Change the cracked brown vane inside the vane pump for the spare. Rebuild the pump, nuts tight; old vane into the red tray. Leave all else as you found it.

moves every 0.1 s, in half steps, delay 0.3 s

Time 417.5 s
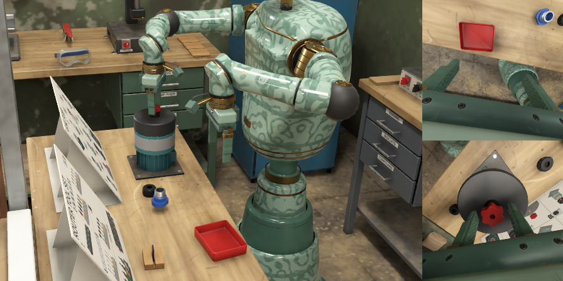C527 R461701692501600500471500404052e466649764 L512688600500600500470500595110e581641580

R502498499500604500500
R500500500500604500500
R501500502500604500500
R501498502502604499500
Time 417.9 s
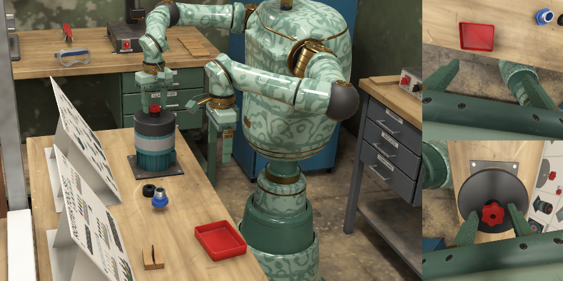C527 R461701692501600500411501455052e466642764 L512688600500600500470500595110e581641580

R502498499502604499500
R502498499500606500500
R501500502500604500500
R501500502500602500500
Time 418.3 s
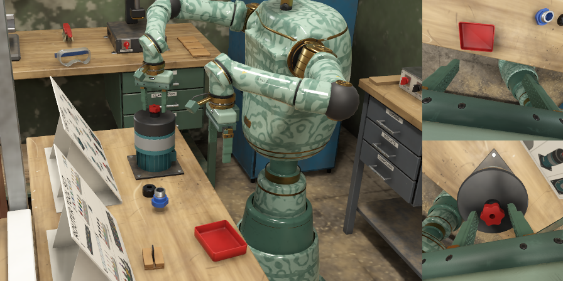C527 R461701692501600500406501533052e467634763 L512688600500600500470500595110e581641580

R501498502500602500500
R501498502502604499500
R501498502502604499500
R500498500501598502500
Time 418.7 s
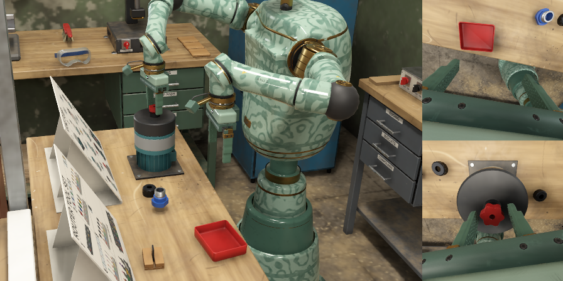C527 R461701692501600499459501591052e469627761 L512688600500600500470500595110e581641580

R500498500500560500500
hold
R501500502500502500500
hold
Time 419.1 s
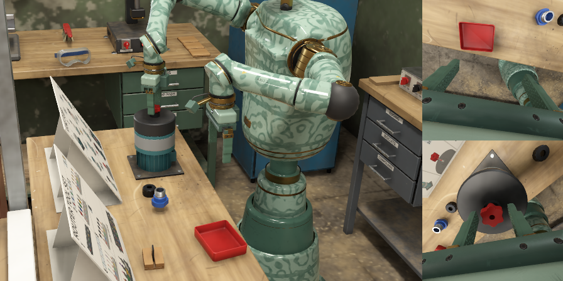C527 R461701692500600500531500595052e472619758 L512688600500600500470500595110e581641580

hold
R502498499500498500460
R502498499500500500460
R501500502500500500463
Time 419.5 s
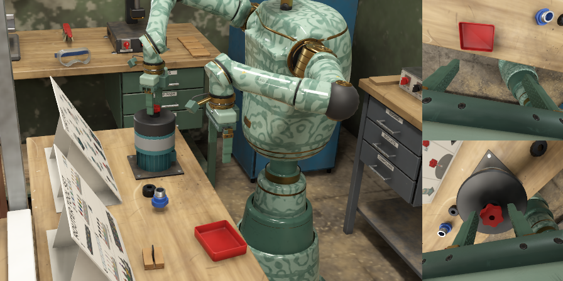C527 R461701692501600500534500594052e473618758 L512688600500600500470500595110e581641580

hold
R501500502500492500500
R502500501500454500500
R502500501498416501500
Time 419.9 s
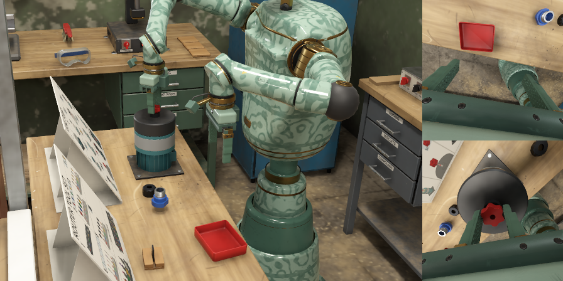C527 R461701692501600499534500594037e473618758 L512688600500600500470500595110e581641580

R502498501498398501500
R502498501498394499500
R502498501498396499500
R502498501498394499500
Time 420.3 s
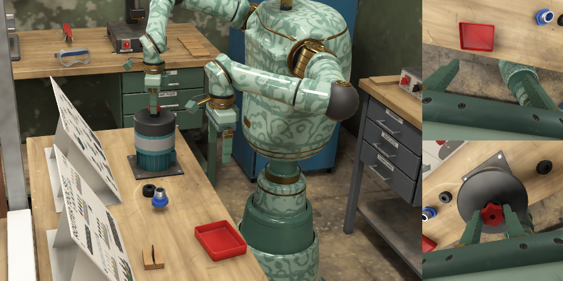C527 R461701692500600500491500600037e471622759 L512688600500600500470500595110e581641580

R502498501498394499500
R503498503498394499500
R503498503498396499500
R503498503499396498500
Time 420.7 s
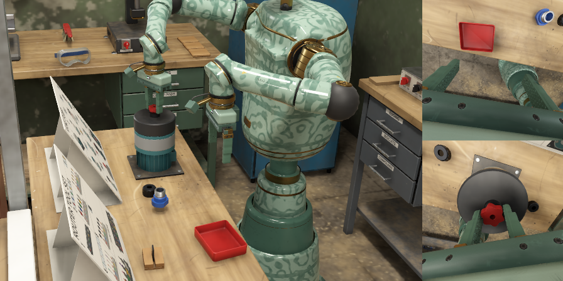C527 R461701692500600500421500562037e468630762 L512688600500600500470500595110e581641580

R503498503499396498500
R503498503499396498500
R503498503499396498500
R503498503499396498500
